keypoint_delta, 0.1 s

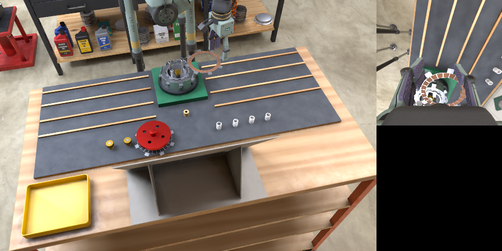R 94 779 950, 1 100 0, 45 -1 -89, 64. Base. Camera 926, -2 79 61, 100 3 0

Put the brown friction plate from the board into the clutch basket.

R447499497507500492490501510 B500500500
